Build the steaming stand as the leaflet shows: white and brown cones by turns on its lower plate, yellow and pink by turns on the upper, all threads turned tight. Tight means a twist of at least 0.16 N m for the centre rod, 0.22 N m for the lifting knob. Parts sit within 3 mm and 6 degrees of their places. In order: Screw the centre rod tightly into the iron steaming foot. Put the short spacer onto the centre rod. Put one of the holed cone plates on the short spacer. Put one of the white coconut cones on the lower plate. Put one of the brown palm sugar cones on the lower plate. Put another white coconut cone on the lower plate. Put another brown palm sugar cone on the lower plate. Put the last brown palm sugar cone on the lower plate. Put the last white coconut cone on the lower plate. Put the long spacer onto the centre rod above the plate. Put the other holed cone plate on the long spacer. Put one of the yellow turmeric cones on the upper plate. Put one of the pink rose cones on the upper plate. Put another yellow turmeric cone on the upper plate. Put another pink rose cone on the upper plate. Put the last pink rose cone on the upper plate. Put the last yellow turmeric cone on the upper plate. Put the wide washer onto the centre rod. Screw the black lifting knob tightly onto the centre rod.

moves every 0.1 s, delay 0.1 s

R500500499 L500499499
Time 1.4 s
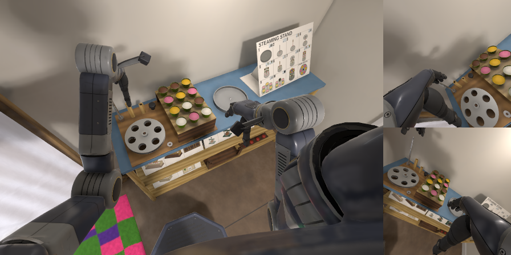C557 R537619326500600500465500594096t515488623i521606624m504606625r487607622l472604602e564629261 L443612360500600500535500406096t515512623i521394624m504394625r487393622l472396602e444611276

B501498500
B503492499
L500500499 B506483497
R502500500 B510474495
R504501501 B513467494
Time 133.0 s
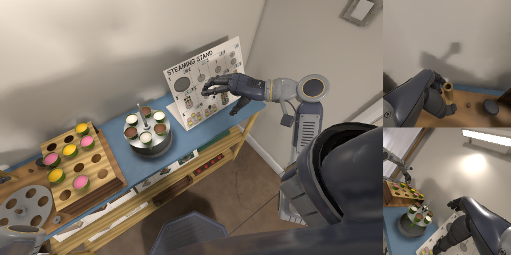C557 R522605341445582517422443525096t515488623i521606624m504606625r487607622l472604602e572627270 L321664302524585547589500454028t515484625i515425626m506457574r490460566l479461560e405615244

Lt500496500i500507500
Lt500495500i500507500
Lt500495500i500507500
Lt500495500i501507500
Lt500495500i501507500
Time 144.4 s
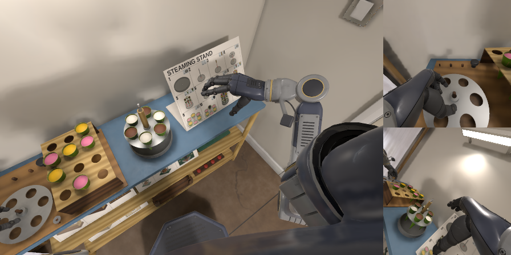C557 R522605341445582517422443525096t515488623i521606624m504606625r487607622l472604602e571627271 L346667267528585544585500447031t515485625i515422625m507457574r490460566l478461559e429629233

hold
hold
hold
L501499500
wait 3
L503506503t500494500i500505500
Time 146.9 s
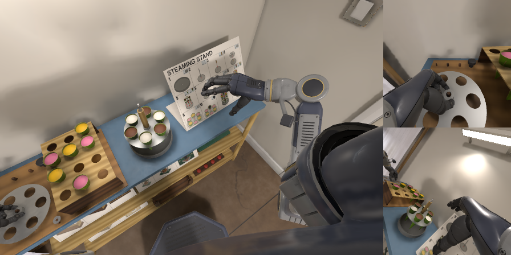C557 R522605341445582517422443525096t515488623i521606624m504606625r487607622l472604602e572627271 L348667271528586544585500447012t514472625i515433626m507456569r490460561l479461555e432629233

L511448508500503500500t503489497i502511497m500500497r500499497l500499498
L517452513500505500500t502488497i502512497m500500497
L525458519500507499500t502486496i502514496l500499499
L532465524500509499500t502485496i502515496m500499498r500499499l500499499
L537474527500510500500
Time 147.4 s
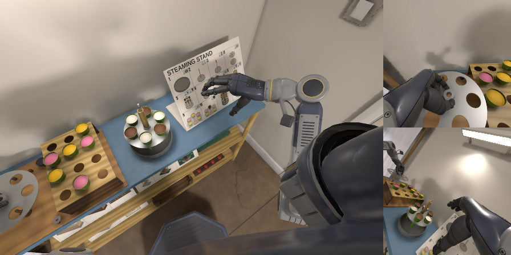C557 R522605341445582517422443525096t515488623i521606624m504606625r487607622l472604602e571627271 L356641277530586541581500441012t516472624i515434626m507456564r490459557l478460552e430629234

L540480530501511500500r500499499l500499499
L541483531501511499500r500499499
L541484531500511499500
L541484531500511500500
L541484531500511500500
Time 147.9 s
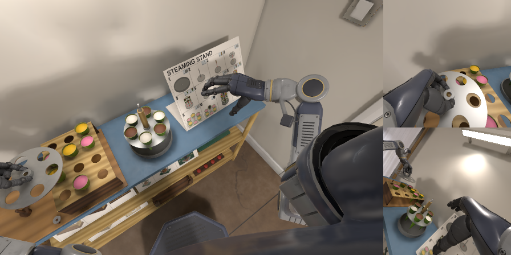C557 R522605341445582517422443525096t515488623i521606624m504606625r487607622l472604602e571627270 L377629293538586535568500427013t516472624i515434626m507455563r490458556l478458551e434630235

L541485531501511500500
L541485531501511499500
L541484531500511499500
L540484531500511500500
L540484531501511500500
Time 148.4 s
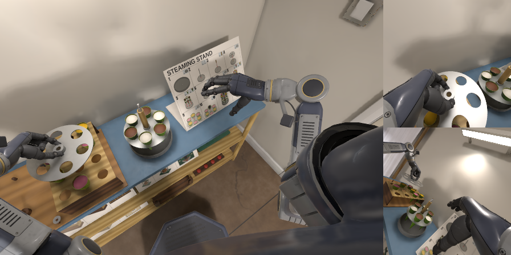C557 R522605341445582517422443525096t515488623i521606624m504606625r487607622l472604602e571627270 L400621311544586526551499414013t516472624i515434626m507455563r490458556l478458551e434629238

L541484531501511500500
L541484531500511500500
L541484531500510500500
L541484531501510499500
L541484531501511499500
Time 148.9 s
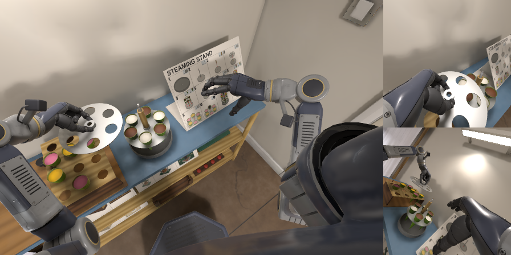C557 R522605341445582517422443525096t515488623i521606624m504606625r487607622l472604602e571627270 L422613328548586516532499405013t516472624i515434626m507455563r490458556l478458551e430626249

L541484531500511500500
L541485531500511500500
L540489530501510500500e498485526
L537496528501509500500
L525511518501506499500
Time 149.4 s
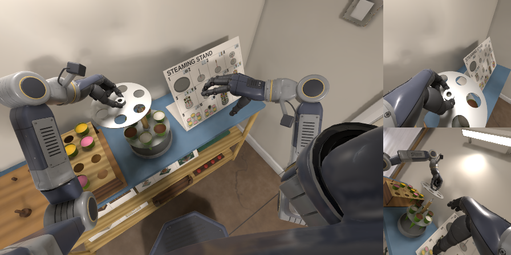C557 R522605341445582517422443525096t515488623i521606624m504606625r487607622l472604602e571627270 L445605346551586506512499401013t516472624i515434626m507455563r490458556l478458551e429618264

L512522508501503499500
L504518502t503485496r499499500
L500507499
L499501499500500500500
L499500499
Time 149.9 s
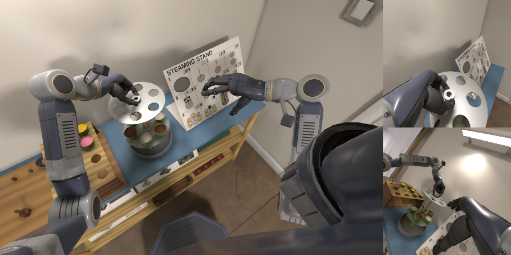C557 R522605341445582517422443525096t515488623i521606624m504606625r487607622l472604602e571627270 L453612351552586503506500400013t517472625i515434626m507455563r490457556l478458551e431618264

hold
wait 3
L499499498
L499499497
hold
hold
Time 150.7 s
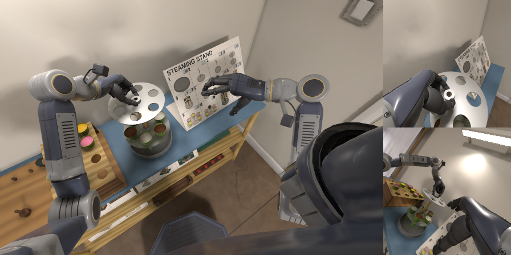C557 R522605341445582517422443525096t515488623i521606624m504606625r487607622l472604602e571627270 L452612351552586503506500400013t517472625i515434626m507455563r489457556l478458551e431618264

hold
L500505499502498501500
L500511499502497502500
L501514499
L500515499501499501500
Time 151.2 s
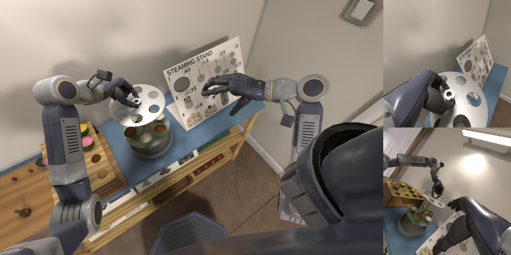C557 R522605341445582517422443525096t515488623i521606624m504606625r487607622l472604602e571627270 L452615351550586505508501400013t517472625i515434626m507455563r489457556l478458551e432620262

L500517499
L500517498
L500510498
hold
L499499499
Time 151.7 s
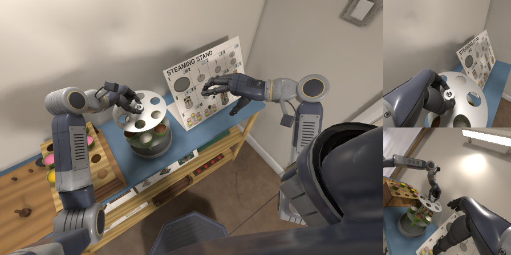C557 R522605341445582517422443525096t515488623i521606624m504606625r487607622l472604602e571627270 L452623351549587506509502400013t517472625i515434626m507455563r489457556l478458551e434623257

hold
Lt501489497i501511497
L500500499t500496499i500504499
L500501499t500501500i500499500
Lt500502500i500498500
L498497498t500503500i500497500
L489484497t500504500i500496500
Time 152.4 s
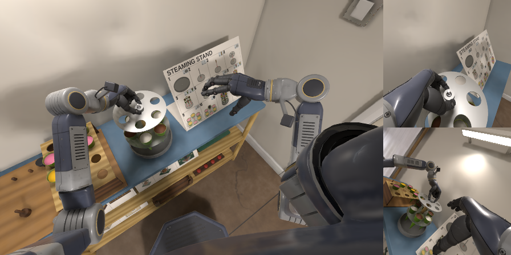C557 R522605341445582517422443525096t515488623i521606624m504606625r487607622l472604602e571627270 L452623351549587506509502400016t517474625i515432626m507455563r489457556l478458551e434623257

L477473497500501501500t499511500i500489500m500501505r500501502l501502504
L464485497500502506500t499518500i501483500m500500506r500502506l500501503
L455505496500504510500t499515500m499500506r500501504l501502505
L451516496500505512500i500493500m499500506l500500503
L451519496500505513500r500500502l500500503
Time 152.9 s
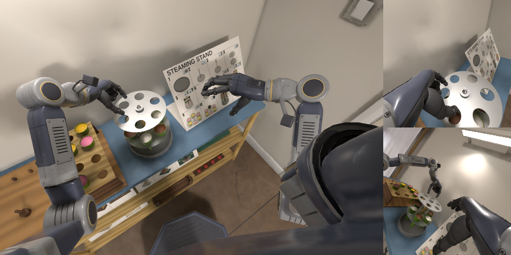C557 R522605341445582517422443525096t515488623i521606624m504606625r487607622l472604602e571627270 L437618350542590505506502400041t516491625i515415626m507456569r490459561l478460555e428620261

L451520497500505513500m500500503l500500503
L451520497500505513500t499500500r500500502l501500502
L451520496500505513500m500500501r500500502
L452520496500505513500r500500502l501500501
L451520497500505513500
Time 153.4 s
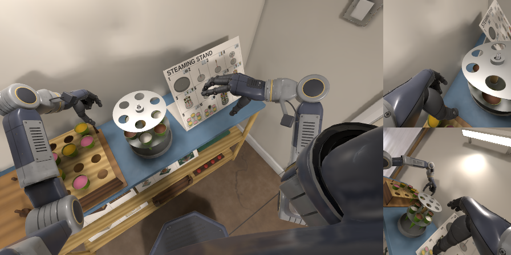C557 R522605341445582517422443525096t515488623i521606624m504606625r487607622l472604602e571627270 L410630348520598501495502400045t515494625i515413626m506456574r490459564l478460558e420617259

L454522496500504513500r500500501l500501501
L465527497500503510500r500501501
L479531498500502506500
L490522498500501503500
L497508498
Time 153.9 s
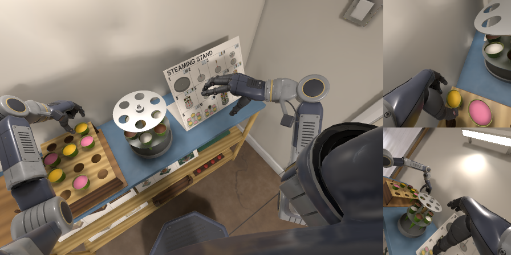C557 R522605341445582517422443525096t515488623i521606624m504606625r487607622l472604602e571627270 L388644347501600500488500401044t515494625i515413626m506456574r490460566l478461560e416616258

L500500499
hold
hold
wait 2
L501499500
hold
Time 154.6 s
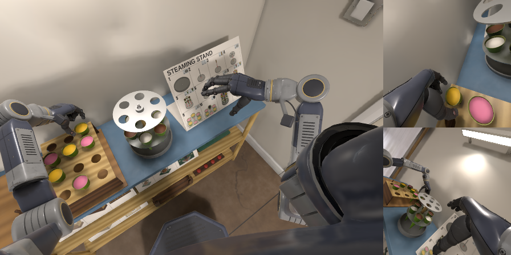C557 R522605341445582517422443525096t515488623i521606624m504606625r487607622l472604602e571627270 L387646347500600500488500401044t515494625i515413626m506456574r490460566l478461560e416617257

hold
hold
L501506499t500497500i500503500
L501512498
L501513498t500497500
L500510499t500497500i500503500
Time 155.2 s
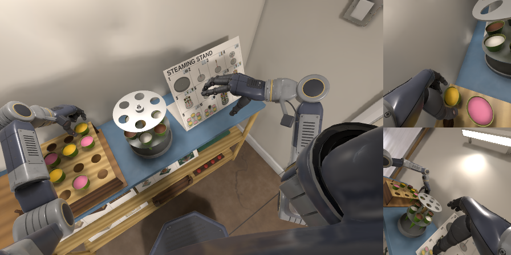C557 R522605341445582517422443525096t515488623i521606624m504606625r487607622l472604602e571627270 L387649347500600500488500401041t515492625i515415626m506456574r490460566l478461560e417617257

L500506499t500497500
L500502499t500497500i500503500
L500500499501500501500t500497500i500504500
Lt500497500
L501499499500500500500t500497500i500505500
